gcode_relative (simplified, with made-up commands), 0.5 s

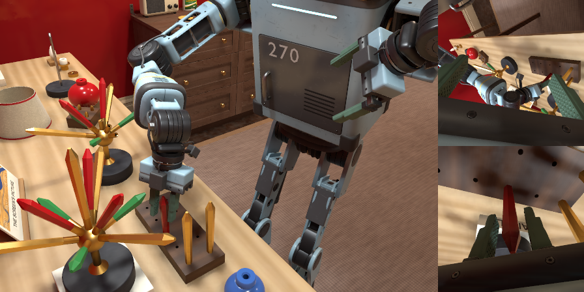R 529 -59 100, 25 7 -97, -29 96 0, 36. L 276 187 401, -14 -69 -71, 64 48 -59, 110. Base. Camera 921 436 697, -64 -54 -55, -66 75 2

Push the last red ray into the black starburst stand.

T1 G91 G1 X-0.5 Y-0.2 Z2.3 A0.0 B0.0 C0.0 S0.0
